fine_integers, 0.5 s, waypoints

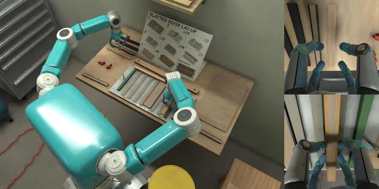R 520 -127 852, 0 -1 -100, -51 -86 1, 25, tips 0 -19 121, 20 0 121, 0 20 121, -19 0 121. L 582 392 883, -1 -1 -100, -52 -85 1, 46, tips 0 29 123, 29 0 123, 0 -30 123, -29 0 123. Base. Camera -52 -552 2005, 36 41 -84, 73 -69 -3
51970,-12746,85163,30188,-8245,46,2531,0,-1897,12087,2000,0,12138,0,1974,12135,-1924,0,12117,58176,39248,88321,30115,-8465,-32,4577,0,2949,12310,2932,0,12330,0,-2968,12291,-2947,0,12283,0,0,0

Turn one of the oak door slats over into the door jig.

52034,-12711,85245,30209,-8253,26,966,0,42,10966,-1015,-100,10125,0,-1045,10165,1004,-100,10238,58451,39539,87121,30127,-8584,26,4536,0,2926,12312,2944,0,12325,0,-2941,12290,-2827,0,12242,4,1,-1
